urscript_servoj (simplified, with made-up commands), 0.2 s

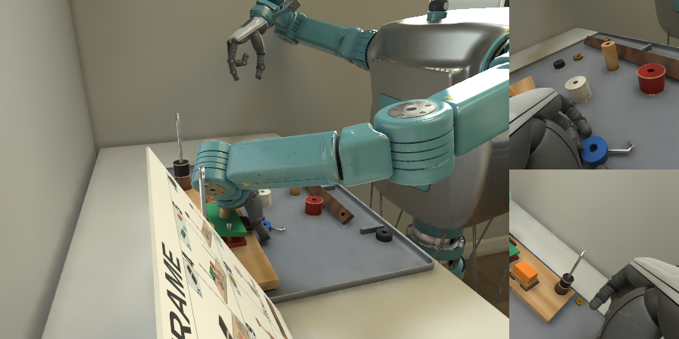R joints 125 65 -84 127 88 -76 61, 468 -201 267, -3 20 -98, 99 15 0, 27, tips 15 17 124, 15 76 125, 6 43 74. L joints 89 19 -91 53 126 -83 -64, 514 94 4, -39 7 -92, 16 99 1, 26, tips 16 -19 106, 16 -75 107, 6 -44 74. Torso joints 212. Base. Camera 708 698 384, -26 -89 -37, -96 28 -1
right: servoj([2.1844, 1.1263, -1.4692, 2.2079, 1.5439, -1.3244, 1.0612])
right: rq_move(183)
right: set_thumb([0.015, 0.017, 0.124])
right: set_index([0.015, 0.076, 0.125])
right: set_middle([0.006, 0.043, 0.074])
left: servoj([1.5498, 0.3355, -1.5887, 0.9316, 2.1916, -1.4444, -1.1088])
left: rq_move(187)
left: set_thumb([0.016, -0.019, 0.106])
left: set_index([0.016, -0.075, 0.107])
left: set_middle([0.006, -0.044, 0.074])
set_torso([0.212])
set_base([0.000, 0.000, 0.0000])

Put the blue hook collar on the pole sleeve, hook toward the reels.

right: servoj([2.1843, 1.1254, -1.4695, 2.2059, 1.5440, -1.3242, 1.0602])
right: set_index([0.015, 0.075, 0.125])
right: set_middle([0.006, 0.044, 0.074])
left: servoj([1.5450, 0.3284, -1.5868, 0.9132, 2.1971, -1.4541, -1.1186])
left: rq_move(203)
left: set_thumb([0.016, -0.024, 0.106])
left: set_index([0.016, -0.070, 0.107])
left: set_middle([0.006, -0.044, 0.075])
